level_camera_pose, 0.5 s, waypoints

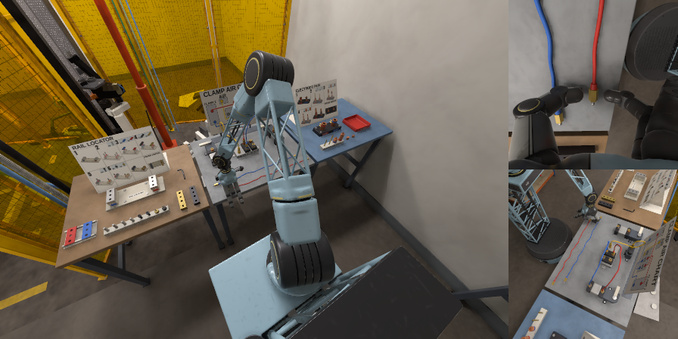R -150 917 608, 2 100 -3, 43 -4 -90, 32, tips 0 -28 158, 30 123 159, 0 27 160, -30 125 157. Camera 929, 0 77 64, 100 0 0
R462729402502600497543496410032t500500500i500500500m500500500r500500500

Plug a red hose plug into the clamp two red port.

R462731402502600497543496410032t500500501i500502498
